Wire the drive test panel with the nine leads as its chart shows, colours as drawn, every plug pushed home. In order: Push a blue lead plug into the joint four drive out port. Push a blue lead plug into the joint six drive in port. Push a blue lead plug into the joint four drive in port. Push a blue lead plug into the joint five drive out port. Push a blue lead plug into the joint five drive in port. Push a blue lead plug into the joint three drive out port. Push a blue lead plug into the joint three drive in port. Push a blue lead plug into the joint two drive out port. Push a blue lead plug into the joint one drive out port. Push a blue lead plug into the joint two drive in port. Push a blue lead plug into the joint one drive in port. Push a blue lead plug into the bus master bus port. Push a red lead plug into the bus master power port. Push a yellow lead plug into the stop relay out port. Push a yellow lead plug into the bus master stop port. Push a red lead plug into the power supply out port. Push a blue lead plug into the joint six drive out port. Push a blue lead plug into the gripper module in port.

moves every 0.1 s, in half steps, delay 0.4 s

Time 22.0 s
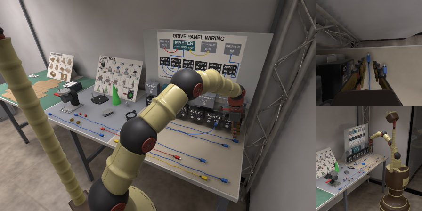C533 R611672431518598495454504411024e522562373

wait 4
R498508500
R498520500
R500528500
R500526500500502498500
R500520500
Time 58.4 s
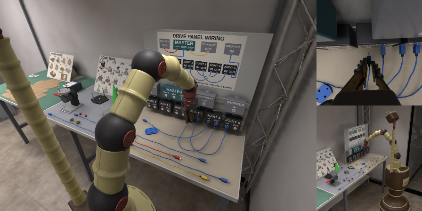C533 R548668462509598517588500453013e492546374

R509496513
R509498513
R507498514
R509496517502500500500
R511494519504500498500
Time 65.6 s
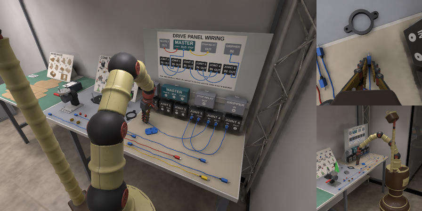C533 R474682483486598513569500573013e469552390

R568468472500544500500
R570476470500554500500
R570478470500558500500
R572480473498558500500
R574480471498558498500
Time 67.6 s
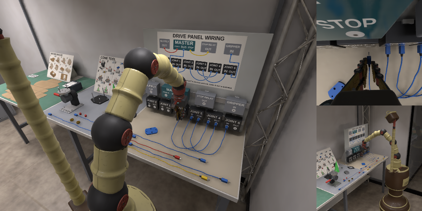C533 R533668469509598516589500454013e485545377

R502496502
R504496504
R507496508
R509496513
R509496515
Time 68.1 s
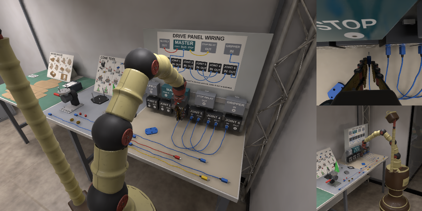C533 R533668470509598517589500454013e486545377

R509496513
R509494515502500498500
R513492521
R515492523504502496500
R515492523506502496500
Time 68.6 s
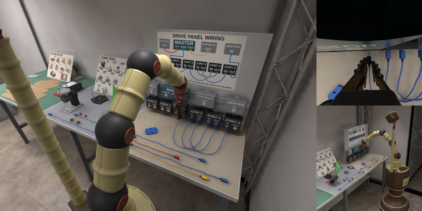C533 R535668473508598517589500454013e487547380

R513492519
hold
R506494504504500498500
R500496496
R498496494
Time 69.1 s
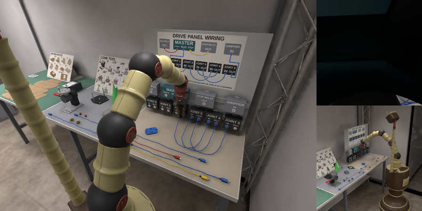C533 R536668476509598516589500454013e489549383

hold
R500494494500500500500
hold
hold
R500494496500502500511
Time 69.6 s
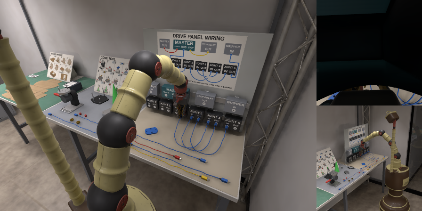C533 R536668476509598517589500454013e488548382

hold
hold
hold
hold
hold
R498496496
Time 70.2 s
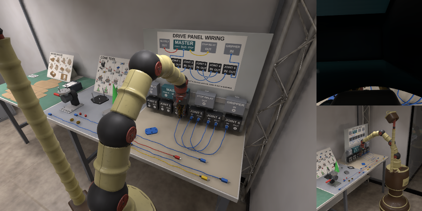C533 R536668476509598517589500454013e488548382

R495486490
R491474477
R491464459
R494462445500502500500
R502474436500510500500
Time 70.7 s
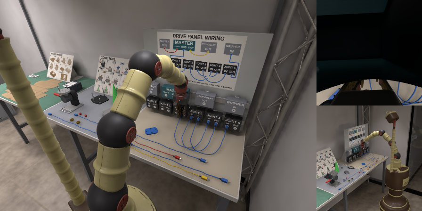C533 R536667476509598517589500454024e488548382

R511490431500520500500
R515500429498532502500
R519502427498544502500
R519504427500552500500
R519502427500556500500
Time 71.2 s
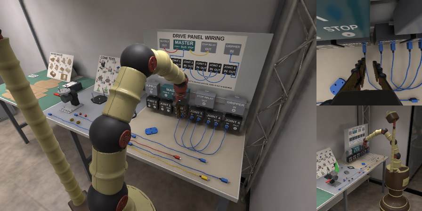C533 R535660463510598517586500449024e484541372

R517502427498558500500
R519504429498558500500
R519504429498558500500
R519502427500558500500
R517502427500558500500
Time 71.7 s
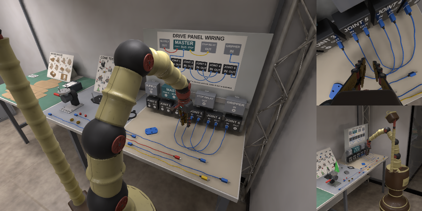C533 R540662444516598512556501417024e482537362

R517502427498556500500
R519504427498556500500
R519504427500558500500
R517502427500554500500
R517502427498548500500
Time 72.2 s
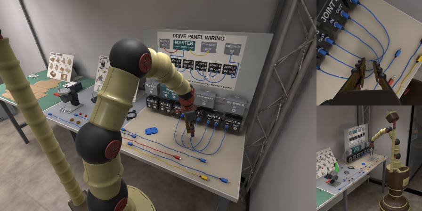C533 R545663426519598502506501400024e481534355

R519506429498538500500
R516510433498526500500
R513522447500512500500
R508530462500504500500
R503532480
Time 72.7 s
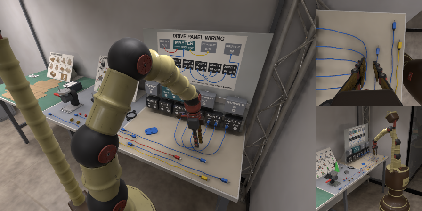C533 R550665407518598492459500409024e482533350

R502524494
R500512498
hold
R498496498
hold
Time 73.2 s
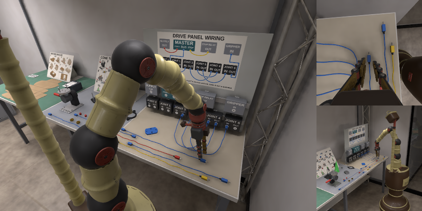C533 R553672397516598491451500413024e485534348

R500500498
R500508498
R500518498
R500526498
R502528498
